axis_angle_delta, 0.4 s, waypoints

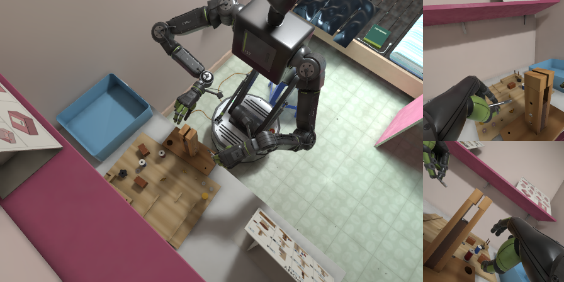R 495 -91 159, 76 10 -65, 64 8 76, 66, tips 15 6 125, 24 87 126, 6 88 126, -10 40 66, -21 39 60. L 539 153 220, 24 -53 -81, -94 9 -34, 0, tips 15 -37 124, 16 -56 125, 7 -44 65, -10 -42 58, -22 -41 52. Base. Camera 803 362 1261, -27 -24 -93, -67 74 1

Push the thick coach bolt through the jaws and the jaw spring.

right position: 0.0 0.0 0.0; thumb: 0.0 0.0 0.0; middle: 0.0 0.1 0.0; ring: 0.0 0.0 0.0; little: 0.0 0.0 0.0
left position: -0.5 -5.0 -5.0; rotation: -0.77 0.39 0.51 14.1; thumb: 0.1 -0.7 -0.2; index: 0.1 0.7 -0.2; middle: 0.0 0.0 0.0; ring: 0.0 0.0 0.0; little: 0.1 0.1 0.1
base: 0.0 0.0 0.0
